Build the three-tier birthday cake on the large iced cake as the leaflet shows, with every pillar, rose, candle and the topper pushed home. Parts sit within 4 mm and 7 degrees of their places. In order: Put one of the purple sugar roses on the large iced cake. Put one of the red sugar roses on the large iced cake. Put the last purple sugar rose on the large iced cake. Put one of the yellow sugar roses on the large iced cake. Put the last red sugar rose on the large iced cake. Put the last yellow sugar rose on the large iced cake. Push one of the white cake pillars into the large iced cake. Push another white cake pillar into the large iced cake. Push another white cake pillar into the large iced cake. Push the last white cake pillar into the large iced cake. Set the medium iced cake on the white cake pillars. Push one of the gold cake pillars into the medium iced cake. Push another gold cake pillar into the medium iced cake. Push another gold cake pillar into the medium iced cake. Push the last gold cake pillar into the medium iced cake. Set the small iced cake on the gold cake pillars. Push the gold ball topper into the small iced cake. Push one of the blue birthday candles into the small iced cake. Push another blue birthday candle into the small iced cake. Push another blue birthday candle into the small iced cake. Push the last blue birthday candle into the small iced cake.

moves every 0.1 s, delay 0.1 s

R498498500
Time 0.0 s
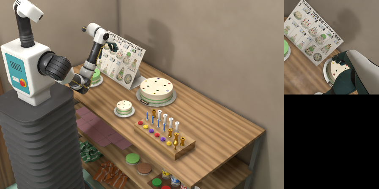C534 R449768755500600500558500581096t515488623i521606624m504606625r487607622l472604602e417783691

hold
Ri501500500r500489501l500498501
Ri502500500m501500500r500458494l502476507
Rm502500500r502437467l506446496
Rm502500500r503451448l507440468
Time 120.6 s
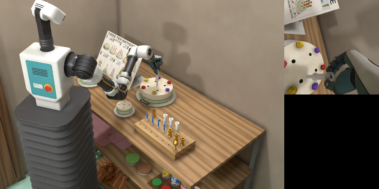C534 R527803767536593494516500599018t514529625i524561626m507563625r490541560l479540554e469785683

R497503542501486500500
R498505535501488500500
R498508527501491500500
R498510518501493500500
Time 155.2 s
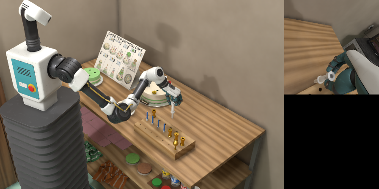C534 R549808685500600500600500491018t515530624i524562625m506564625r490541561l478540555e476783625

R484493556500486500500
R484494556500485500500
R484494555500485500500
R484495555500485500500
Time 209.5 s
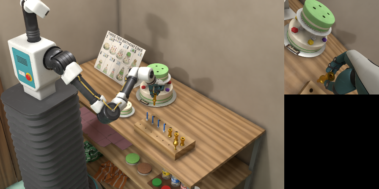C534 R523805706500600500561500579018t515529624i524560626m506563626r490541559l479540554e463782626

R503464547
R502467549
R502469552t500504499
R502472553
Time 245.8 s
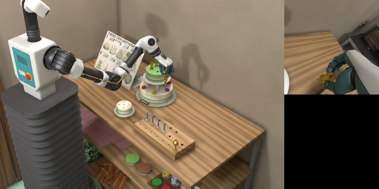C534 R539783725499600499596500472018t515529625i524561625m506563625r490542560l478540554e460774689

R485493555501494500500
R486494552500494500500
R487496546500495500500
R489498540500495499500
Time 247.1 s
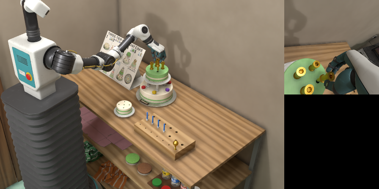C534 R529783763500600500599500487018t515529625i524561625m506563625r490542561l478540555e450758710

R498498499
hold
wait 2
R499499500497500502500
R500500499495500503500
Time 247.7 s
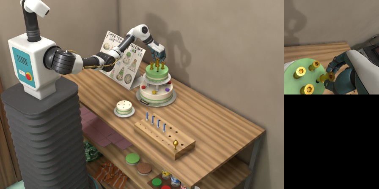C534 R529783763500600500599500487018t515529625i524561625m506563625r490542561l478540555e450757711

hold
R499500499
R498500500
R498502499
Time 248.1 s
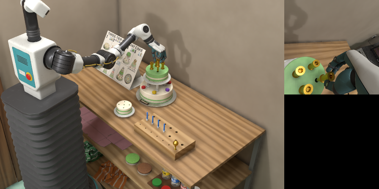C534 R529783762497600496599502487018t516529625i524561625m506563625r490542561l478540555e451754711

R498504499
R498506500
hold
R498500500
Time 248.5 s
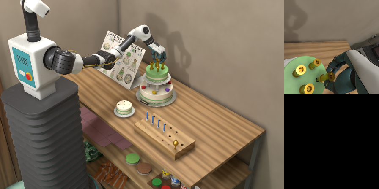C534 R529786762497600496599502487018t516529625i524561625m506563625r490542561l478540555e451755711

hold
hold
R499506500
R499515500
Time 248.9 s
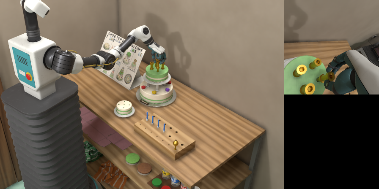C534 R529786763497600496599502487018t516529625i524561625m506563625r490542561l478540555e451756711

R498518499
R498514499
R498507499
hold
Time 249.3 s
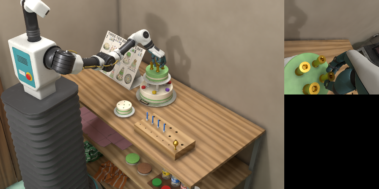C534 R529793762497600496599502487018t516529625i524561625m506563625r490542561l478540555e450758710

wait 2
Rt500502500i500499500m500499500
R499498500t499500500i500500501m500500501
Rt500498500i500502500m500502500
Rt500496500i500504500m500504500
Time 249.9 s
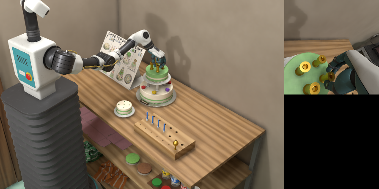C534 R529793762497600496599502487020t515528625i524562626m506564626r490542561l478540555e450758710

Rt500494499i500508499m500507499r500500501l500500501
Rt500497500m500505500r500499503l500499502
Rt500499500r500498503l501499503
R498491499t500491500i499511500m500510500r500499503l501499503
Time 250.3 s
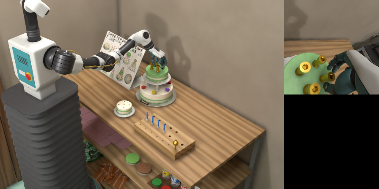C534 R529793762497600496599502487031t515523625i524569625m506570625r490540563l478539557e450758710

R498480499t500480500i499522501m500521500r500500502
R494473497500495500500t500470500i500530501m500531500r500500502l500500502
R487476493500487500500t500474499i500526499m500526500
R481483488500480501500t500484497
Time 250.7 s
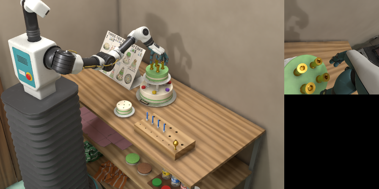C534 R528785761498600496600502495092t515494625i524601626m506601626r490540566l479539559e450760709

R476490484501474501500t500494498m500506499
R474497482501470500500
R472504481501468500500
R473506481500468500500
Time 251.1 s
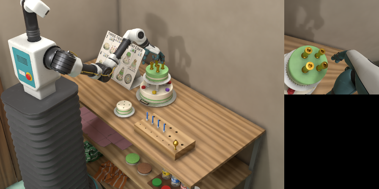C534 R519784755499600496596502528096t515488623i524606624m506606625r490540566l478539560e446771704

R473509482500468501500
R472511482500467501500
R472513482501467501500
R472515482501468501500
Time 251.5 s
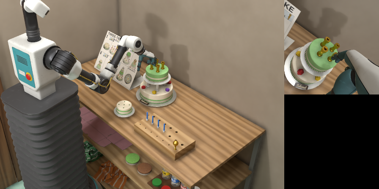C534 R508789747500600497570503571096t515488623i524606624m506607625r490540566l478539560e443786689

R473517482501468501500
R473519481501468501500
R473521481501468501500
R472523482501468501500
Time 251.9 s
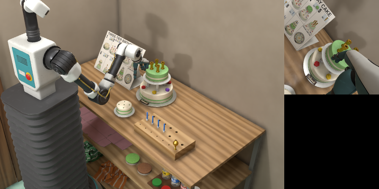C534 R499796740501600498538502593096t515488623i524606624m506607625r490540566l478539560e444792678

R472525482501468501500
R473527482501468501500
R473532482500468501500
R473536482500469501500
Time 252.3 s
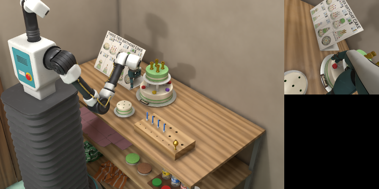C534 R488807733501600499494501600096t515488623i524606624m506607625r490540566l478539560e445797661

R475541484501471501500
R478543485501474501500
R483542489500479501500
R487538492500485501500
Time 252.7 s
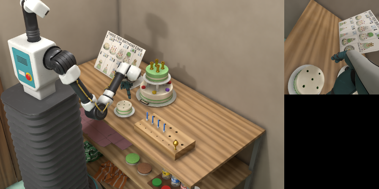C534 R479823726501600500456500590096t515488623i524606624m506607625r490540566l478539560e443799650

R492531496500492501500
R496524498500496500500
R498514500
hold
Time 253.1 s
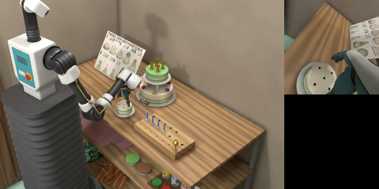C534 R476836725500600500446500584096t515488623i524606624m506607625r490540566l478539560e439801649

R499499500
hold
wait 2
R499499501
R500499502
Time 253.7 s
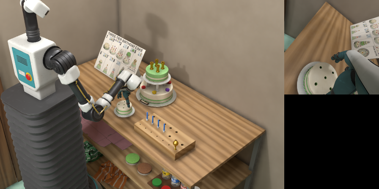C534 R476836725500600500446500584096t515488623i524606624m506607625r490540566l478539560e438801649

hold
hold
hold
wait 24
R498504500
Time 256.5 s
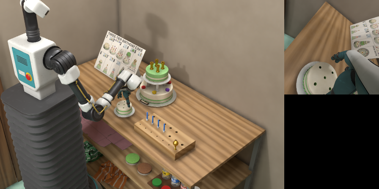C534 R476836725500600500446500584096t515488623i524606624m506607625r490540566l478539560e439801650

R498509500
R498514500
R499516500
R499516500
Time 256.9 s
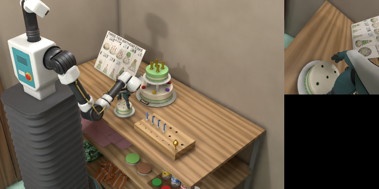C534 R476842725500600500446500584096t515488623i524606624m506607625r490540566l478539560e437801650

R499514500
R499509500
R499505501
hold
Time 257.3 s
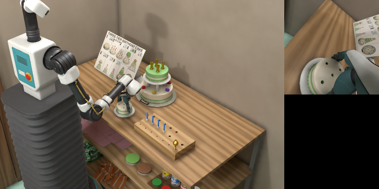C534 R476846725500600500446500584096t515488623i524606624m506607625r490540566l478539560e436802651

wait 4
Ri500499500
Rt501501500
Ri500499500
Rt500501500i500498501
R499499500i500497501
Rt500500501i500496501
Ri499496501
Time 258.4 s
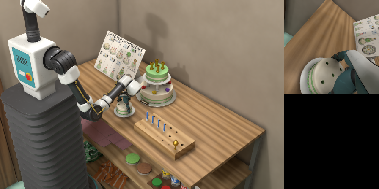C534 R476847725500600500446500584096t515487622i524604624m506607625r490540566l478539560e436802651

Ri499495501
hold
Ri500495501
Rt500503501i500494502
Ri500494502
Rt500504501i500493502
Ri499491502
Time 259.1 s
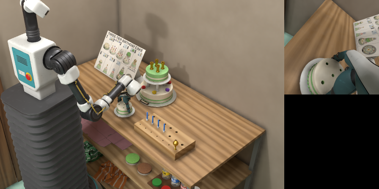C534 R476846725500600500446500584096t515485622i523601625m506607625r490540566l478539560e436802651

Rt500505501
Rt500505501
Rt500506501
Rt500505501
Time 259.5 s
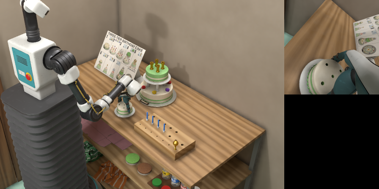C534 R476846725500600500446500584096t515487622i523597626m506607625r490540566l478539560e436802651

Rt500508503i500497501m500494500
Rt500506502i501502500
Ri501503499m500494500
Rt500505501i500501499m500494500
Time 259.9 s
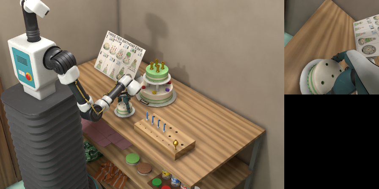C534 R476846725500600500446500584096t515489623i523601626m506601625r490540566l478539560e436802651

Rm500494500
Rm500499500
Rt500507501i500496501m500498500
Rt500512502i500494501m500496500r500501498l500501498
Rt500514503i500493502m500493501r500500497l501500497
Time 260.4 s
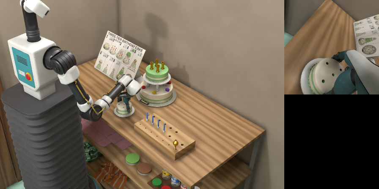C534 R476847725500600500446500584090t515494624i523600625m506598625r490540565l478539559e436802651

Rr500500497l501501497
Ri500494502r500500497l501501498
Ri500493502m500493500r500500497l501500498
Rr500500497l500500498
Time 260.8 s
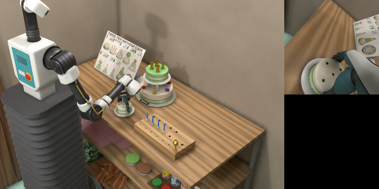C534 R476846725500600500446500584088t514496625i524601625m506597626r490540561l479540556e436802651

hold
Rt501510501i499492501r500501497l500500498
hold
R499497500i500494501r500501498l500501498
R499494500
R499488500i500497501r500501498
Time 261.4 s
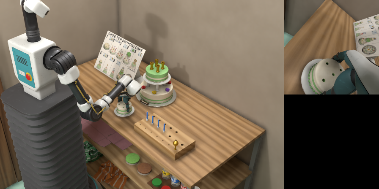C534 R476846725500600500446500584083t515498625i523597626m507596625r490541558l479540553e436802651

R499482501
R499483501t500509501i500495501m499494500r500501499l500501499
R499489501
hold
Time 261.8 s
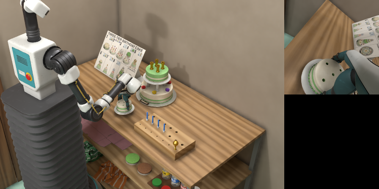C534 R476842725500600500446500584083t515499625i523597626m506595625r490542556l478541552e437801650

hold
hold
R499487501
R500474501500501500500
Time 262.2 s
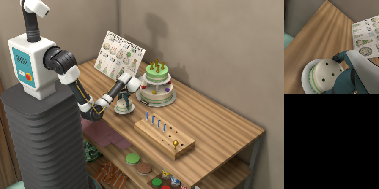C534 R476841725500600500446500584081t515499625i523596626m506594626r490542556l478542551e437801650

R502461503500502500500
R504454504500504500500
R506449507500506500500
R509449509500508500500
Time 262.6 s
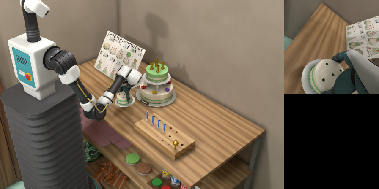C534 R478823726500600500451500587081t515499625i523596626m506594626r490542556l478542551e443799651

R512450512500510500500
R514451514500512500500
R517454516500514500500
R519457518500516500500
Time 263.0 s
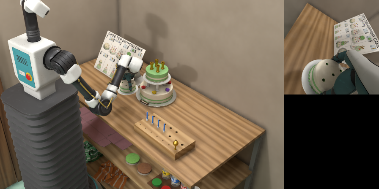C534 R484804732500600500465500594081t515499625i523595626m506594626r490542556l478542551e450794658

R521462519500517500500
R520466519500518500500
R520470519500518500500
R520472519501517500500
